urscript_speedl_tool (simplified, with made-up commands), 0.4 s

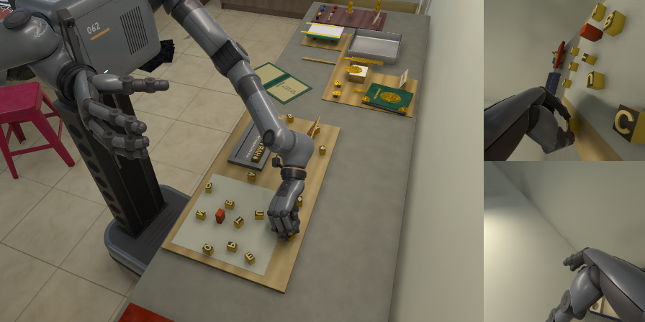R -149 327 421, 99 12 -11, -11 -4 -99, 96, tips 17 -13 122, 29 106 123, 6 107 125, -18 107 121. L 86 809 506, 31 83 -46, 67 16 73, 10, tips 17 -27 124, 25 -64 125, 6 -44 74, -13 -40 66. Camera 849, -3 73 69, 100 5 0

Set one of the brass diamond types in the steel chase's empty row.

right: speedl(in_tool([0.000, 0.001, 0.000, 0.00, 0.00, 0.00]), a=5)
right: rq_move(0)
right: set_thumb([0.000, 0.000, 0.000])
right: set_index([0.000, 0.000, 0.000])
right: set_middle([0.000, 0.000, 0.000])
right: set_ring([0.000, 0.000, 0.000])
left: speedl(in_tool([-0.011, 0.006, -0.098, 0.08, 0.02, 0.13]), a=5)
left: rq_move(255)
left: set_thumb([0.000, -0.007, 0.000])
left: set_index([0.000, 0.006, 0.000])
left: set_middle([0.000, 0.000, -0.006])
left: set_ring([0.000, 0.000, -0.007])
